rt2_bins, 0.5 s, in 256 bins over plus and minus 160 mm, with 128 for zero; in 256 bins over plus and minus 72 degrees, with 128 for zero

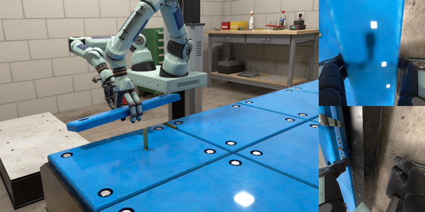R 457 197 107, -10 64 -76, -1 -76 -65, 124, tips 0 -74 176, 15 73 178, -15 73 178. L 559 474 103, -4 22 -97, 1 -97 -22, 83, tips 0 58 176, 15 -49 177, -15 -46 177. Camera 1140 1493 483, -57 -78 -28, -80 60 -3

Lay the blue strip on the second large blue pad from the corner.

0 128 128 128 128 128 128 47 128 128 128 128 128 128 128 128 128 50 174 135 120 127 127 140 128 128 128 128 128 128 128 128 128
